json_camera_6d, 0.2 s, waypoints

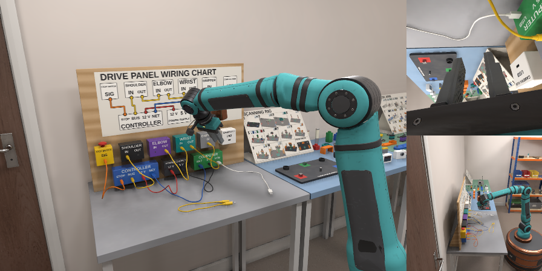R 65 18 1182, 45 67 59, -70 -15 70, 26. Camera 517, -4 -97 -24
{"arm": {"position": [0.065, 0.018, 1.182], "rotation": [-0.553, 0.729, -0.402, -0.700, -0.146, 0.699], "gripper": 0.026}}

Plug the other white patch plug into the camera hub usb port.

{"arm": {"position": [0.069, 0.020, 1.182], "rotation": [-0.490, 0.741, -0.459, -0.771, -0.123, 0.625], "gripper": 0.026}}
